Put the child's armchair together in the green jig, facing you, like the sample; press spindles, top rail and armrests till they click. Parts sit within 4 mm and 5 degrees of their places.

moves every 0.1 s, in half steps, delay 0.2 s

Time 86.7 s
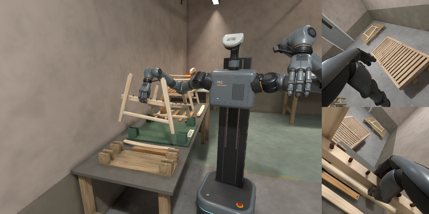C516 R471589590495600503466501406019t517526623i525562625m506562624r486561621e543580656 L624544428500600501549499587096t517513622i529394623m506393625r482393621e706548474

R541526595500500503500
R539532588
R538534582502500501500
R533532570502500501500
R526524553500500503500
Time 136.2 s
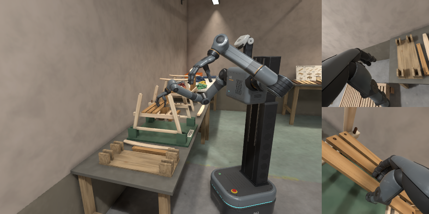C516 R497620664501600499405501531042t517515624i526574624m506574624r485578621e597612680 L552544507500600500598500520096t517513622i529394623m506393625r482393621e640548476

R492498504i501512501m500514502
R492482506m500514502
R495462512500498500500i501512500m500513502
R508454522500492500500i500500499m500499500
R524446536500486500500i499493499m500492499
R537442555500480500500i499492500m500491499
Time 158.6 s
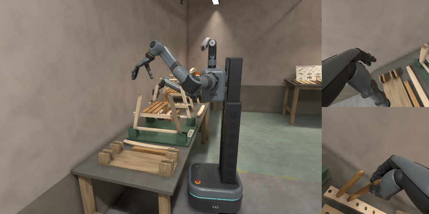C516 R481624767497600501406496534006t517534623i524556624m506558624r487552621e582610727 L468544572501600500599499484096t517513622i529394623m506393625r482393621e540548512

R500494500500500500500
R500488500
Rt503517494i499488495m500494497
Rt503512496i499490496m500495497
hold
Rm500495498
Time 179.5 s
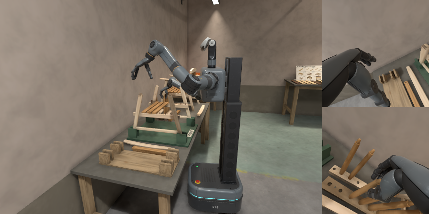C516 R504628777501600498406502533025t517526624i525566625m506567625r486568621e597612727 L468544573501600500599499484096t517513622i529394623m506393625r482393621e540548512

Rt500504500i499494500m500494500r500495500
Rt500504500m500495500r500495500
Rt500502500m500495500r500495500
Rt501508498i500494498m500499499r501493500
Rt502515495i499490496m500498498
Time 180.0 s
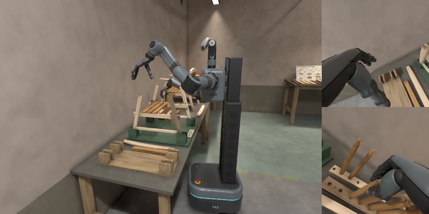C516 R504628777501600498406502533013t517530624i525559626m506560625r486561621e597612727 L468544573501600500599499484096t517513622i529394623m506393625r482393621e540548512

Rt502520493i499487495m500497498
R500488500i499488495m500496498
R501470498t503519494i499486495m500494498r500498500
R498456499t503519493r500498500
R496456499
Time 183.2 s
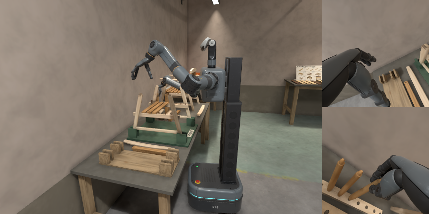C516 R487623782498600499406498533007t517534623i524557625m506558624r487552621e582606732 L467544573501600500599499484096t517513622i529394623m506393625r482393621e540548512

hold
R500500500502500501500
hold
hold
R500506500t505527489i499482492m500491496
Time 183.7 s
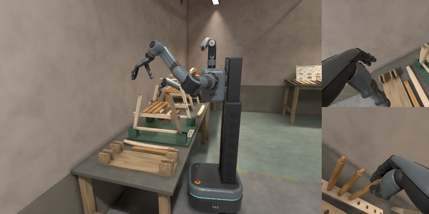C516 R487625782497600500406498533007t517534623i524557625m506558624r487552621e583606731 L467544573501600500599499484096t517513622i529394623m506393625r482393621e540548512

R500514500t506533484i498478489m500489494
R500518500t506534483i498476489m500488494r500499500
R500516500m500487494r500498500
R501514498t506528488i498480491m500489495
R501522498t506527489
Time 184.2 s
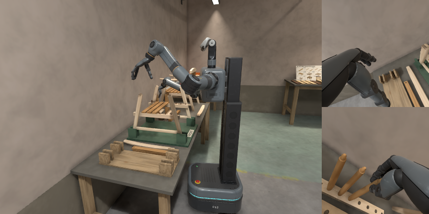C516 R487627782497600500406497533005t516535623i524556625m506558624r487552621e583607731 L468544573501600500599499484096t517513622i529394623m506393625r482393621e540548512

R500528500t506530486i498478490m500488494
R502534501t506533484i498476489m500487494
R502532501
R502530501t505534483i498477489m500489495
R502518501
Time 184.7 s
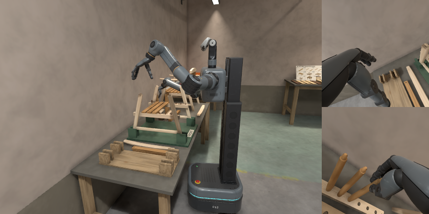C516 R487627781495600501406495533005t517535623i524556625m506558624r487550621e584607730 L468544572500600500599500484096t517513622i529394623m506393625r482393621e540548512

R502506501
R502504501
R502504501
hold
hold
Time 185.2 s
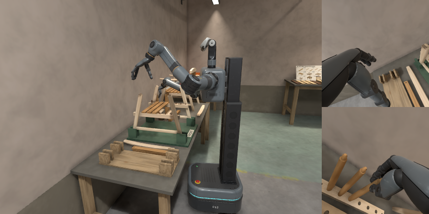C516 R487627781497600500406497533005t516535623i524556625m506558624r487550621e583607730 L467544573501600500599499484096t517513622i529394623m506393625r482393621e540548512

Rt504527488i499482492m500491496
Rt501509497i499494498m500497499
Rt500499500i500501500m500501500r500501500
Rt500499500i500501500m500501500r500502500
Rt500498500i500501500m500502500r500503500
Rt500498500i500502500m500502500r500503500
Rt500495500i501506499m500506500r499507500
Rt501489500i501514498m500511499r499515500
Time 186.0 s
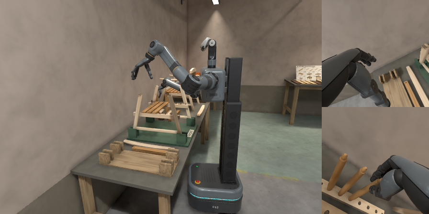C516 R487628781497600500406497533010t516533623i525559626m506560625r487552621e583607730 L468544573501600500599499484096t517513622i529394623m506393625r482393621e540548512

R500498500i502516498m500510500r499513500
Ri501510499r499511500
Rt500497501i500502501r499508500
hold
R500500500
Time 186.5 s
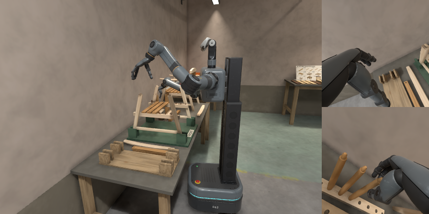C516 R487628782497600500406497533034t517522623i526574624m506572624r486567621e584607731 L468544573501600500599499484096t517513622i529394623m506393625r482393621e540548512

hold
R500496500i500499500
R500480500
R500460500
R501446498
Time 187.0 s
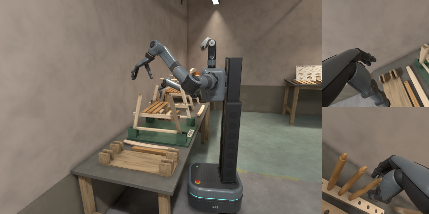C516 R487627782497600500406497533035t517521624i526572625m506572625r485572621e583607731 L468544573501600500599499484096t517513622i529394623m506393625r482393621e540548512

R503442500
R510450503
R520464507
R535478514
R550488521500500497500
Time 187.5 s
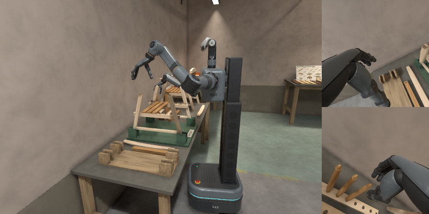C516 R488614782497600500406497533035t517521624i526572625m506572625r485572621e582603734 L467544573501600500599499484096t517513622i529394623m506393625r482393621e540548512

R562502526500500494500
R568508528500500494500
R563514527498502496500
R552514523
R529510512498500499500
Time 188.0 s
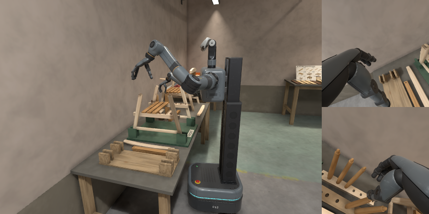C516 R503613788500600499406500533035t517521624i526572625m506572625r485572621e590604735 L468544573501600500599499484096t517513622i529394623m506393625r482393621e540548512

hold
hold
hold
hold
R500516500501500498500
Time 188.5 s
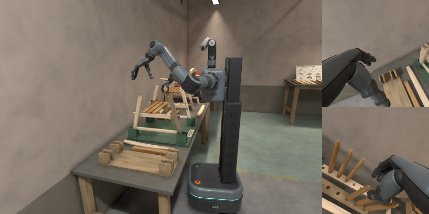C516 R509615790501600498406501533035t517521624i526572625m506572625r485572621e594605735 L467544573501600500599499484096t517513622i529394623m506393625r482393621e540548512

R500534500
R500546500
R500546500
R500544500
R500536500
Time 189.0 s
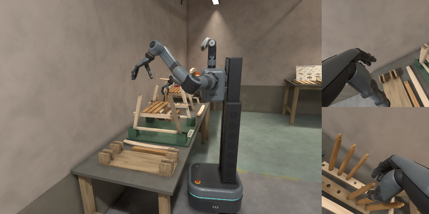C516 R509622790501600499406502533035t517521624i526572625m506572625r485572621e595606734 L467544573501600500599499484096t517513622i529394623m506393625r482393621e540548512

R501522498
hold
R500500500
hold
Rt500504500i500496500m500497500r500497500
Rt500506500i499494500m500495500r500495500
Rt500506500i499494500m500495500
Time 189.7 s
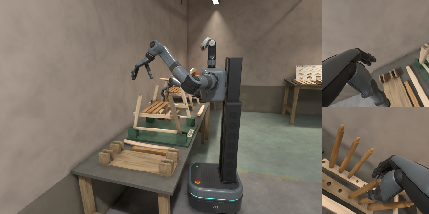C516 R509628790501600499406502533035t517521624i526572625m506572625r485572621e596608732 L468544573501600500599499484096t517513622i529394623m506393625r482393621e540548512

Rt500506500i499494500m500495500r500495500
Rt500505500i499494500m500495500r500495500
Rt500505500i499494500m500495500r500495500
Rt500505500i499493500m500495500r500495500
Rt500505500m500495500r500495500
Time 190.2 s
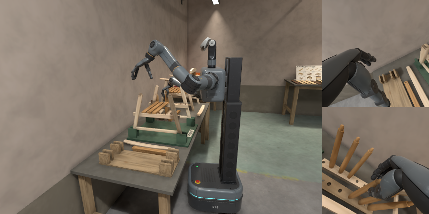C516 R509628790501600499406502533019t517529624i525564625m506565625r486566621e596608732 L468544573501600500599499484096t517513622i529394623m506393625r482393621e540548512

Rt500501500i500498500m500495500r500495500
Rt501507498i500494498m500499499r501493500
Rt502517494i499489496m500498498
Rt503525490i499485494m500496497
R500496500t503523491
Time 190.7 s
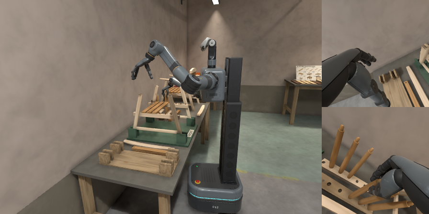C516 R509628790501600499406502533011t516532624i525559626m506558625r486558621e596608732 L468544573501600500599499484096t517513622i529394623m506393625r482393621e540548512

R500480500t504524490i499484493m500494497
R500460500t505524490i499483493
R497454500
R493458502
R479472503t506523491m500493497
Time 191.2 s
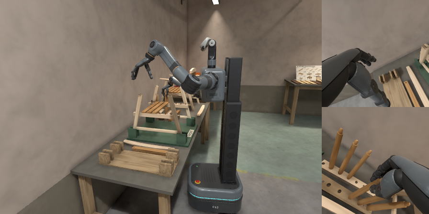C516 R508624790501600499406501533006t515536623i524558625m506559624r487554621e596607733 L467544573501600500599499484096t517513622i529394623m506393625r482393621e540548512

R464490506
R447500510502500501500
R436504511502500504500t505521491i499484493
R436508511
R445508509t505521492i499485494
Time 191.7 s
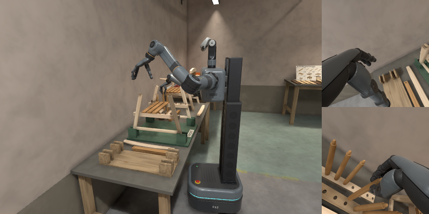C516 R501618792501600499406501533006t516536623i524558625m506559624r487554621e589603736 L468544573501600500599499484096t517513622i529394623m506393625r482393621e540548512

R469504505
R490502502t506523491i499484493
hold
R501500498500500503500
hold
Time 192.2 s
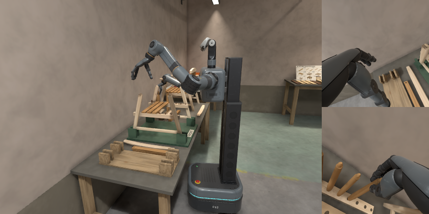C516 R489620794500600500406500533006t516536623i524558625m506559624r487554621e580599737 L467544573501600500599499484096t517513622i529394623m506393625r482393621e540548512

Ri499483493
hold
R500506503
R500514506
R499512504
